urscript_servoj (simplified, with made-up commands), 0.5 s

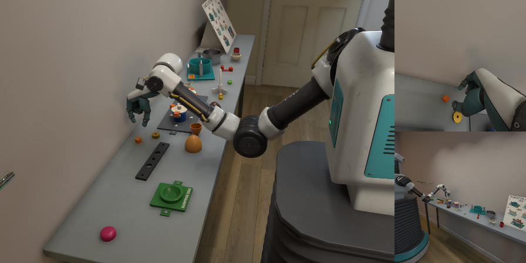R joints 39 3 92 -2 -89 19, 617 -261 875, 4 12 -99, 95 -31 0, 17, tips 15 24 125, 15 69 125, 6 44 74, -10 40 66, -21 39 59. Torso joints 279. Base. Camera 227 546 1403, 19 -82 -55, -97 -23 0
servoj([0.6875, 0.0574, 1.5994, -0.0391, -1.5474, 0.3308])
rq_move(209)
set_thumb([0.015, 0.024, 0.125])
set_index([0.015, 0.069, 0.125])
set_middle([0.006, 0.044, 0.074])
set_ring([-0.010, 0.040, 0.066])
set_little([-0.021, 0.039, 0.059])
set_torso([0.279])
set_base([0.000, 0.000, 0.0000])

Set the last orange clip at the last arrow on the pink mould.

servoj([0.6686, -0.0534, 1.5196, -0.2798, -1.4779, 0.5363])
set_index([0.015, 0.070, 0.125])
set_middle([0.006, 0.044, 0.073])
set_ring([-0.010, 0.040, 0.065])
